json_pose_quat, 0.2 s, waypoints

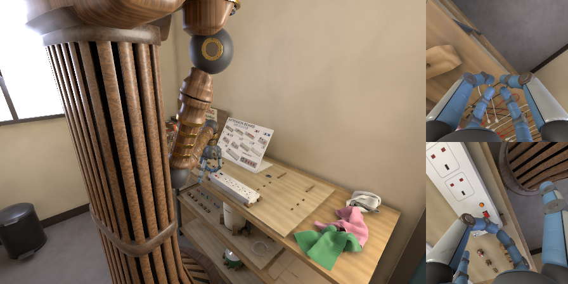R 405 33 68, 0 0 -100, -15 99 0, 2, tips 0 -10 163, 123 0 174, 0 12 163, -121 0 174. L 494 703 130, 0 0 -100, -98 18 0, 24, tips 0 22 179, 21 0 179, 0 -21 179, -22 0 179. Camera -393 -626 677, 72 58 -37, 63 -78 0
{"right": {"position": [0.405, 0.033, 0.068], "rotation": [0.002, 0.076, -0.997, 0.000], "gripper": 0.002, "thumb": [0.000, -0.010, 0.163], "index": [0.123, 0.000, 0.174], "middle": [0.000, 0.012, 0.163], "ring": [-0.121, 0.000, 0.174]}, "left": {"position": [0.494, 0.703, 0.130], "rotation": [0.000, 0.641, -0.767, -0.001], "gripper": 0.024, "thumb": [0.000, 0.022, 0.179], "index": [0.021, 0.000, 0.179], "middle": [0.000, -0.021, 0.179], "ring": [-0.022, 0.000, 0.179]}}

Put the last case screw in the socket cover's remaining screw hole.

{"right": {"position": [0.406, 0.033, 0.063], "gripper": 0.000, "thumb": [0.000, -0.007, 0.161], "index": [0.122, 0.000, 0.174], "middle": [0.000, 0.006, 0.159], "ring": [-0.122, 0.000, 0.174]}, "left": {"position": [0.495, 0.703, 0.130], "index": [0.021, 0.000, 0.178], "middle": [0.000, -0.022, 0.179]}}
